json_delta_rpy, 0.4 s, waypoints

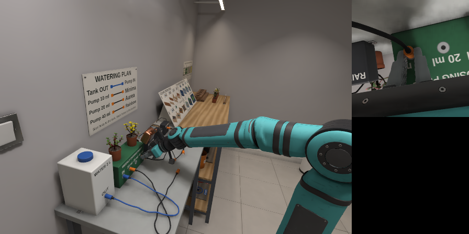R 549 -416 904, 75 -24 -62, 31 95 0, 13. Camera 435 368 1420, -4 -93 -35, -100 2 6

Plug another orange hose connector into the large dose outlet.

{"arm": {"position": {"x": -1.5, "y": -0.5, "z": -0.5}, "rotation": {"roll": 0.0, "pitch": 0.1, "yaw": -0.1}, "grip": 0.33}}
